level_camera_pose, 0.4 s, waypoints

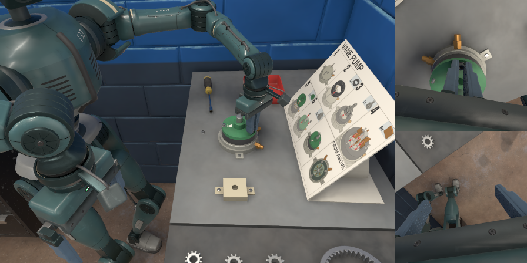R -181 391 235, 0 100 0, -37 0 -93, 110. L 136 555 643, 0 100 -1, -76 -1 -65, 9. Base. Camera 636, -4 66 75, 100 6 0
R455598309500600500463500407110 L534639411500600499424499435009 B500500500

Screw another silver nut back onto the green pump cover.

L534640411500600499425499434024
